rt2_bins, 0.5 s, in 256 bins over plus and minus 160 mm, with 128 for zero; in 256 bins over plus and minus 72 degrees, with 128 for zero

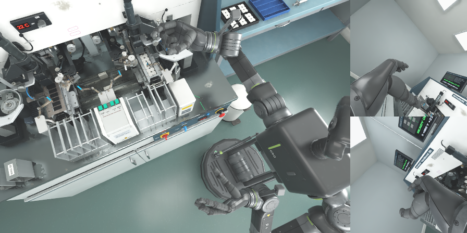R 405 -468 1423, 94 28 20, 28 -96 4, 38, tips 15 9 124, 16 80 125, 6 44 74, -10 40 66, -21 39 59. L 430 -63 1225, 47 -87 12, -78 -48 -40, 96, tips 15 12 123, 21 -106 124, 4 -106 125, -13 -107 122, -28 -104 102. Camera 543 -119 1848, -17 -30 -94, -91 42 3

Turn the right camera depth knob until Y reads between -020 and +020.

0 170 99 123 68 115 118 190 128 134 128 128 120 128 129 128 128 128 128 129 128 127 128 132 93 136 138 126 120 0 128 128 128 128 128 128 128 128 128 128 128 128 128 128 128
